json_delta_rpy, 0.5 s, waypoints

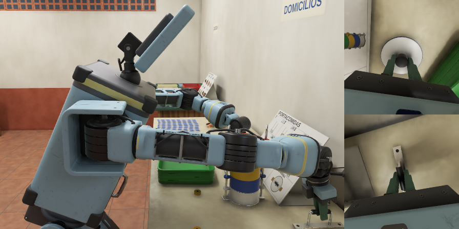R 720 -199 51, 24 0 -97, -2 -100 -1, 15. L 565 188 27, 0 0 -100, -100 -1 0, 31. Base. Camera 189 -928 580, 7 97 -25, 100 -7 0

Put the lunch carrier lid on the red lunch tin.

{"right": {"position": {"x": -1.0, "y": 0.3, "z": 8.1}, "rotation": {"roll": -0.1, "pitch": 0.0, "yaw": 0.0}, "grip": 0.00}, "left": {"position": {"x": 0.0, "y": -0.2, "z": 10.5}, "rotation": {"roll": 0.0, "pitch": -0.1, "yaw": 0.0}, "grip": 0.00}, "base": {"forward": -0.1, "left": 0.0, "turn_left": 0.0}}
